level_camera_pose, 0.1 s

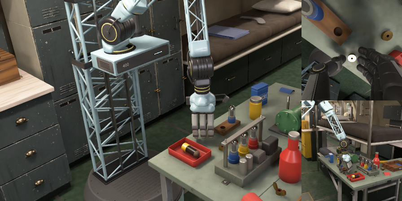R 145 794 1268, 1 100 0, -16 0 -99, 33, tips 0 -29 176, 30 27 178, 0 27 178, -30 27 178. Camera 826, -4 45 89, 100 9 0
R536698567501600500484500401033t500500500i500500500m500500500r500500500

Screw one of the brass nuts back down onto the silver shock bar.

R536701567501600500484500401033
